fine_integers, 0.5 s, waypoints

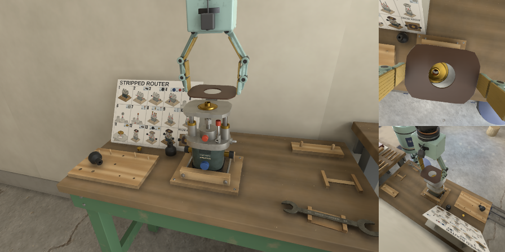R 850 -17 1076, 2 -2 -100, -84 -54 -1, 145. Base. Camera 397 441 1276, 70 -55 -45, -64 -76 -6
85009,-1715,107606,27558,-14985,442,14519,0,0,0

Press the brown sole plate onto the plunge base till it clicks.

85938,-456,105080,27602,-15036,-27,13562,-14,-9,0
